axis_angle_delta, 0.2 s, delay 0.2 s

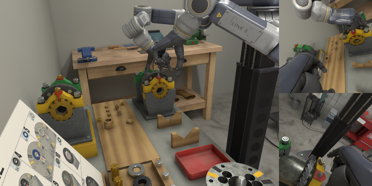R 379 -54 208, -2 -13 -99, -100 3 1, 72, tips 15 -12 123, 15 105 124, 6 44 74, -10 40 66, -21 39 59. L 439 201 289, 0 0 -100, -50 87 0, 27, tips 15 -17 124, 15 -76 125, 6 -43 74, -10 -40 66, -22 -39 60. Base. Camera 720 835 505, -25 -89 -39, -96 29 -5

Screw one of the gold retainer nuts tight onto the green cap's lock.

right position: 0.9 -0.9 2.3; rotation: 0.09 -0.02 -1.00 7.9; gripper: 5.0; thumb: 0.0 1.6 0.1; index: 0.0 -1.6 0.1; middle: 0.0 0.0 0.0; ring: 0.0 0.0 -0.1; little: 0.0 0.0 0.0
left position: 0.0 0.0 0.0; rotation: 0.71 -0.70 0.00 0.1; gripper: 2.7; thumb: 0.0 0.0 0.0; middle: 0.0 0.0 0.0; ring: 0.1 0.0 0.0; little: 0.0 0.0 0.0
base: 0.0 0.0 0.0
